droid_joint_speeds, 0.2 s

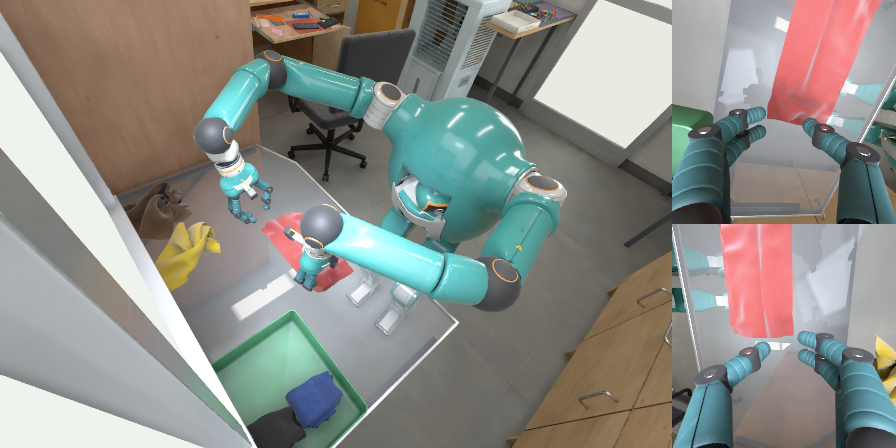R joints 118 74 -83 85 120 -92 41, 527 -244 928, -22 21 -95, 97 -5 -24, 30, tips 0 -24 146, 12 23 146, -12 23 147. L joints 120 37 -72 74 -72 94 -105, 526 -15 926, -18 -12 -98, -97 -17 19, 40, tips 0 30 146, 12 -28 146, -12 -28 147. Torso joints 377. Base. Camera 814 227 1574, -50 -38 -78, -71 69 12

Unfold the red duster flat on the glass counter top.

[0.00, 0.06, 0.03, 0.16, -0.03, 0.01, -0.09, 0.70, 0.000, -0.021, 0.000, 0.000, 0.021, 0.000, 0.000, 0.015, 0.000, 0.02, 0.00, -0.01, 0.02, 0.00, -0.02, 0.17, 0.70, 0.000, -0.014, -0.002, 0.000, 0.011, -0.001, 0.000, 0.011, -0.003, 0.000, 0.000, 0.000, 0.00]
